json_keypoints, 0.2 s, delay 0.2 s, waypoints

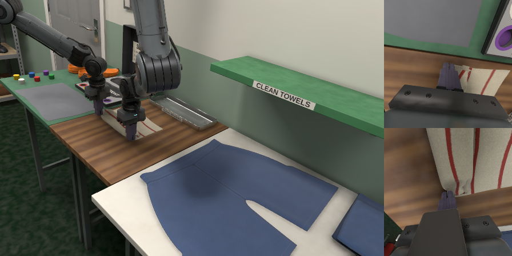R 179 -72 838, 0 0 -100, 100 -3 0, 2. L 187 179 838, 1 0 -100, 100 -3 1, 2. Base. Camera -375 -827 1426, 67 55 -49, 68 -72 12
{"right": {"points": [178.9, -71.6, 957.9, 167.5, -71.4, 838.0, 190.0, -72.1, 837.9]}, "left": {"points": [186.6, 178.8, 958.3, 198.4, 178.3, 838.4, 176.1, 178.9, 838.3]}, "base": [0.0, 0.0, 0.000]}

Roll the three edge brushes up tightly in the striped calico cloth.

{"right": {"points": [204.4, -72.8, 976.3, 182.6, -72.0, 857.8, 204.8, -72.6, 855.8]}, "left": {"points": [212.4, 177.4, 975.6, 212.4, 177.5, 855.2, 191.0, 178.1, 857.1]}, "base": [-0.4, -0.2, 0.000]}
